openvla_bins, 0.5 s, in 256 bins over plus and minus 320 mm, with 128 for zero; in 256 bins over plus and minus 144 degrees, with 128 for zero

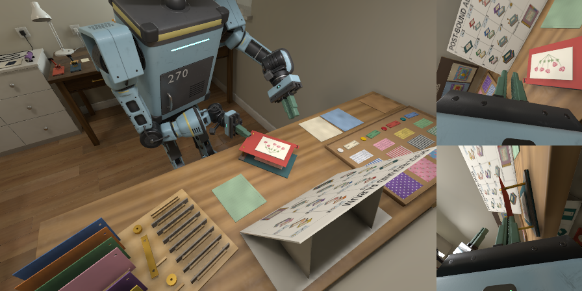R 119 -41 830, 62 52 -58, 4 73 69, 1. L 259 -108 707, 26 94 -22, -49 32 81, 10. Base. Camera 600, -3 -73 -69

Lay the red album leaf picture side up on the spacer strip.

128 130 130 128 128 128 0 128 128 128 128 128 128 24 128 128 128
